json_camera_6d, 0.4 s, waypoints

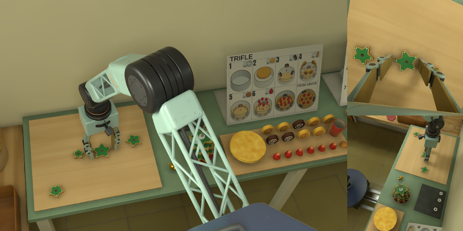R -273 124 1624, -7 60 80, -89 31 -32, 81. Base. Camera 1424, 8 -60 -80
{"arm": {"position": [-0.273, 0.124, 1.624], "rotation": [0.442, 0.736, -0.513, -0.894, 0.315, -0.318], "gripper": 0.081}, "base": [0.000, 0.000, 0.000]}

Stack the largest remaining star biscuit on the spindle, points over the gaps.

{"arm": {"position": [-0.273, 0.124, 1.623], "rotation": [0.441, 0.739, -0.509, -0.894, 0.314, -0.320], "gripper": 0.065}, "base": [0.000, 0.000, 0.000]}
